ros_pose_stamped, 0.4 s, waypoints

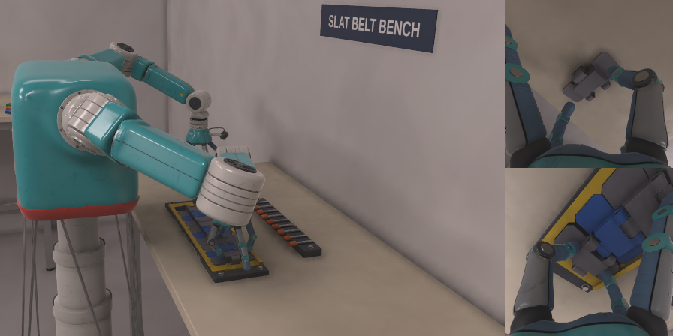R 313 -259 31, 1 0 -100, 100 1 1, 37, tips 0 -23 122, 94 0 111, 0 27 123, -98 0 106. L 422 424 38, 0 0 -100, 22 -98 0, 62, tips 0 38 123, 96 0 108, 0 -37 123, -97 0 108. Base. Camera -67 -1377 586, 34 90 -29, 94 -35 3
right_pose: {position: {x: 0.3135, y: -0.2589, z: 0.0315}, orientation: {x: 0.703, y: 0.711, z: 0.005, w: 0.004}}
right_gripper: {position: 0.0372}
right_thumb: {thumb_x: 0.0000, thumb_y: -0.0234, thumb_z: 0.1224}
right_index: {index_x: 0.0937, index_y: 0.0000, index_z: 0.1108}
right_middle: {middle_x: 0.0000, middle_y: 0.0272, middle_z: 0.1227}
right_ring: {ring_x: -0.0979, ring_y: 0.0000, ring_z: 0.1065}
left_pose: {position: {x: 0.4219, y: 0.4243, z: 0.0385}, orientation: {x: -0.994, y: -0.111, z: -0.002, w: 0.001}}
left_gripper: {position: 0.0617}
left_thumb: {thumb_x: 0.0000, thumb_y: 0.0376, thumb_z: 0.1233}
left_index: {index_x: 0.0964, index_y: 0.0000, index_z: 0.1084}
left_middle: {middle_x: 0.0000, middle_y: -0.0375, middle_z: 0.1232}
left_ring: {ring_x: -0.0967, ring_y: 0.0000, ring_z: 0.1082}
base: {forward: 0.0000, left: 0.0000, turn_left: 0.000}

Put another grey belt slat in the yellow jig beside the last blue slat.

right_pose: {position: {x: 0.3137, y: -0.2543, z: 0.0286}, orientation: {x: 0.703, y: 0.711, z: 0.006, w: 0.000}}
right_gripper: {position: 0.0226}
right_thumb: {thumb_x: 0.0000, thumb_y: 0.0027, thumb_z: 0.1067}
right_index: {index_x: 0.0970, index_y: 0.0000, index_z: 0.1073}
right_middle: {middle_x: 0.0000, middle_y: -0.0117, middle_z: 0.0979}
right_ring: {ring_x: -0.0985, ring_y: 0.0000, ring_z: 0.1059}
left_pose: {position: {x: 0.4219, y: 0.4241, z: 0.0385}, orientation: {x: -0.994, y: -0.107, z: -0.003, w: 0.001}}
left_gripper: {position: 0.0623}
left_thumb: {thumb_x: 0.0000, thumb_y: 0.0370, thumb_z: 0.1230}
left_index: {index_x: 0.0963, index_y: 0.0000, index_z: 0.1085}
left_middle: {middle_x: 0.0000, middle_y: -0.0383, middle_z: 0.1231}
left_ring: {ring_x: -0.0971, ring_y: 0.0000, ring_z: 0.1078}
